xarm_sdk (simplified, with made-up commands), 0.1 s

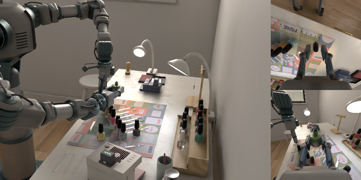R 495 -71 176, 39 92 -2, 92 -39 1, 30. L 415 139 70, -1 0 -100, -13 99 0, 34. Base. Camera 601 -1226 684, -2 92 -40, 100 4 4
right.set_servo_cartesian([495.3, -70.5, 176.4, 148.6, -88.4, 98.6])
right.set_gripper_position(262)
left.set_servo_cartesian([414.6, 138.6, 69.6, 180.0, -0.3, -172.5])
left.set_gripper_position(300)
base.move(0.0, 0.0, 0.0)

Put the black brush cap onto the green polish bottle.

right.set_servo_cartesian([495.3, -70.7, 176.6, 144.4, -88.4, 102.9])
right.set_gripper_position(0)
left.set_servo_cartesian([414.5, 138.1, 57.5, 180.2, 0.0, -172.2])
base.move(0.0, -0.1, 0.0)
